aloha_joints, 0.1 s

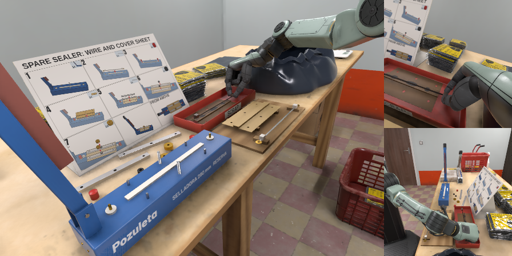R joints -31 48 35 44 -63 -39, 611 511 32, -33 23 -92, 44 89 7, 0, tips 20 43 148, 22 68 150, 8 54 76, -14 52 67. Torso joints 632. Base. Camera -239 406 352, 83 28 -48, 27 -96 -9
[-0.540, 0.840, 0.610, 0.769, -1.093, -0.685, 0.00, 0.020, 0.043, 0.148, 0.022, 0.068, 0.150, 0.008, 0.054, 0.076, -0.014, 0.052, 0.067, 0.632, 0.000, 0.000, 0.000]

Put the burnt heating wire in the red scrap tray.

[-0.539, 0.845, 0.586, 0.776, -1.078, -0.701, 0.00, 0.023, 0.062, 0.141, 0.024, 0.049, 0.142, 0.008, 0.054, 0.075, -0.014, 0.052, 0.067, 0.632, 0.000, 0.000, 0.000]
